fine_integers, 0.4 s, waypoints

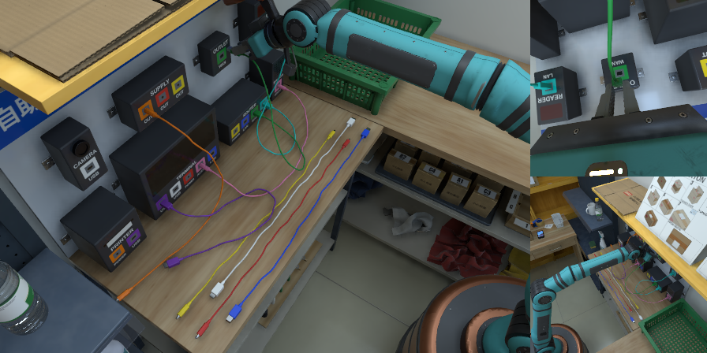R 979 -172 305, 80 -13 -59, 16 99 0, 16. Camera 551 615 906, 26 -57 -78, -91 -42 0
97886,-17202,30478,1773,21935,-944,1581

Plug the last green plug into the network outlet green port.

97835,-17127,30416,1768,21938,-943,0
